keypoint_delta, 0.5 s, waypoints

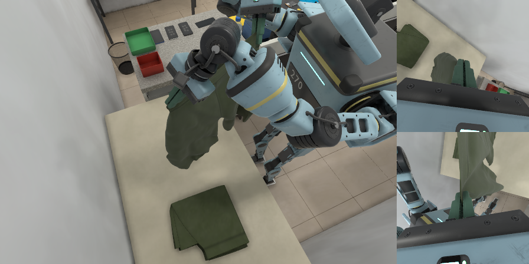R 174 438 573, -1 81 -58, -70 42 59, 4. L -85 434 330, -58 81 -9, -58 -33 74, 2. Base. Camera 1041, -3 88 48, 100 3 0

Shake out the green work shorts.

R500499501504499496498503502 L500500500497498503502501496
